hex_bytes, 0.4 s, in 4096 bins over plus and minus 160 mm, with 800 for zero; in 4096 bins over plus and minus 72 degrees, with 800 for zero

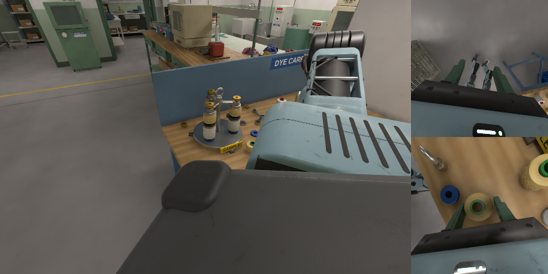R 278 546 519, -50 86 -11, -19 1 98, 63. L -387 262 -190, 0 100 0, 11 1 99, 64. Base. Head -66 38. Camera 579, 0 61 79, 100 0 0

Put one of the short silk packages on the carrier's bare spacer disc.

7F37FE8007FC8047FC7BC8008008008008008006BE800800800800800
